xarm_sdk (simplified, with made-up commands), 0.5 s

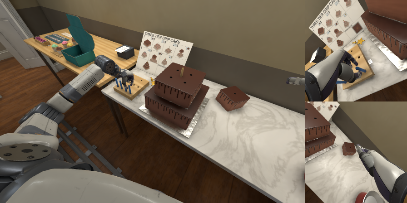R 489 -300 324, -1 5 -100, 100 5 -1, 27, tips 56 104 74, 26 139 102, 4 151 105, -18 145 98, -40 123 85. L 601 375 103, 0 0 -100, -97 25 0, 12, tips 15 -28 124, 16 -65 125, 6 -44 74, -10 -40 66, -21 -39 60. Base. Camera 123 28 591, 62 24 -74, 36 -93 0
right.set_servo_cartesian([488.6, -300.5, 323.7, -179.5, -3.0, 92.6])
right.set_gripper_position(237)
right.move_thumb(55.7, 103.6, 73.9)
right.move_index(26.4, 139.4, 101.9)
right.move_middle(4.1, 151.4, 104.8)
right.move_ring(-17.8, 144.8, 97.6)
right.move_little(-40.1, 122.6, 85.2)
left.set_servo_cartesian([601.3, 375.0, 103.3, 179.8, 0.0, -104.3])
left.set_gripper_position(105)
left.move_thumb(15.3, -27.7, 124.1)
left.move_index(15.7, -65.4, 124.9)
left.move_middle(6.2, -43.8, 74.2)
left.move_ring(-9.6, -40.1, 66.2)
left.move_little(-21.1, -38.8, 59.8)
base.move(0.0, 0.0, 0.0)

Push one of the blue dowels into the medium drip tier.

right.set_servo_cartesian([488.6, -300.4, 323.7, -179.5, -3.0, 92.6])
right.set_gripper_position(243)
right.move_thumb(55.8, 103.6, 74.0)
right.move_index(26.6, 142.6, 97.5)
right.move_middle(4.1, 154.0, 100.9)
right.move_ring(-18.0, 144.7, 97.0)
right.move_little(-40.2, 122.6, 85.1)
left.set_servo_cartesian([602.3, 375.5, 103.4, 179.8, 0.1, -104.2])
left.set_gripper_position(21)
left.move_thumb(15.4, -34.5, 124.1)
left.move_index(15.8, -60.4, 125.0)
left.move_middle(6.1, -44.0, 74.2)
left.move_ring(-9.7, -40.4, 65.9)
left.move_little(-21.0, -39.1, 59.1)
base.move(0.0, 0.1, 0.0)
